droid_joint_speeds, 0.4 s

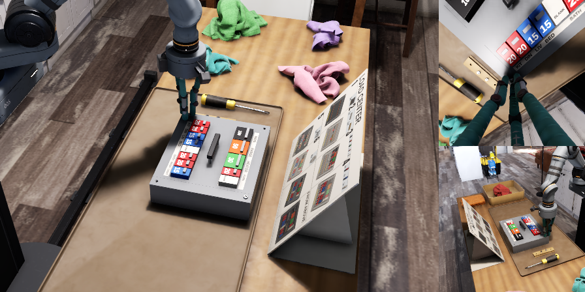R joints -37 14 40 112 -8 32 -163, 507 235 921, 0 0 -100, -3 -100 0, 16. Torso joints 832. Base. Camera 836 -934 1837, -15 75 -65, 97 22 3

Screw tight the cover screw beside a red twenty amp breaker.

[0.00, 0.00, 0.00, 0.00, -0.01, 0.00, -0.01, 0.94, 0.000, 0.000, 0.000, 0.000]
